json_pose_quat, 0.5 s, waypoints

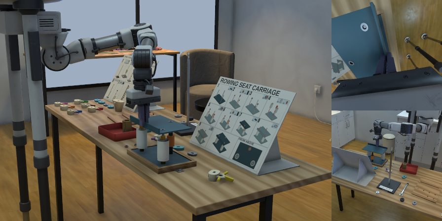R 416 -409 149, 2 1 -100, -100 2 -2, 5. Base. Camera -299 -1731 539, 51 83 -23, 85 -52 0
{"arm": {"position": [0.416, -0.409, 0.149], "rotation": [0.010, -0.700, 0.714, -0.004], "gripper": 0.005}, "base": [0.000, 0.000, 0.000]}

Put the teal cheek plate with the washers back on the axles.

{"arm": {"position": [0.416, -0.409, 0.144], "rotation": [0.013, -0.700, 0.714, -0.006], "gripper": 0.000}}
